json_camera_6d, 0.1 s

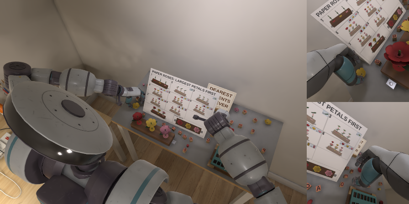R 335 129 1155, 8 56 82, 59 -69 42, 45, tips 22 25 154, 34 90 155, 9 91 155. L -111 6 1400, 8 56 83, -85 47 -24, 51, tips 22 -23 154, 34 -94 155, 9 -94 155. Base. Camera 1200, -8 -56 -82
{"right": {"position": [0.335, 0.129, 1.155], "rotation": [-0.800, -0.458, 0.387, 0.595, -0.687, 0.417], "gripper": 0.045, "thumb": [0.022, 0.025, 0.154], "index": [0.034, 0.090, 0.155], "middle": [0.009, 0.091, 0.155]}, "left": {"position": [-0.111, 0.006, 1.400], "rotation": [0.525, 0.681, -0.511, -0.847, 0.474, -0.238], "gripper": 0.051, "thumb": [0.022, -0.023, 0.154], "index": [0.034, -0.094, 0.155], "middle": [0.009, -0.094, 0.155]}, "base": [0.000, 0.000, 0.000]}

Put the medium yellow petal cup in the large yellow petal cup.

{"right": {"position": [0.334, 0.129, 1.155], "rotation": [-0.800, -0.458, 0.387, 0.595, -0.687, 0.417], "gripper": 0.045, "thumb": [0.022, 0.025, 0.154], "index": [0.034, 0.090, 0.155], "middle": [0.009, 0.091, 0.155]}, "left": {"position": [-0.117, 0.008, 1.408], "rotation": [0.532, 0.677, -0.509, -0.843, 0.480, -0.242], "gripper": 0.050, "thumb": [0.021, -0.022, 0.154], "index": [0.034, -0.094, 0.154], "middle": [0.009, -0.094, 0.155]}, "base": [0.000, 0.000, 0.000]}
